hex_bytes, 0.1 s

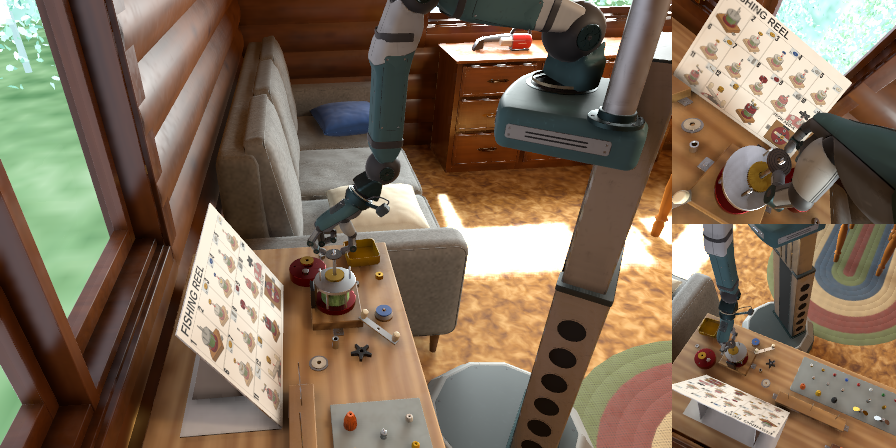R -17 684 933, 1 100 -10, -100 1 -3, 19, tips 16 23 107, 17 69 107, 7 45 64. Base. Camera 839, -1 54 84, 100 1 0

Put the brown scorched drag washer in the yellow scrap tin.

8047FD77A800800800F43800800800800800800800800800800800800
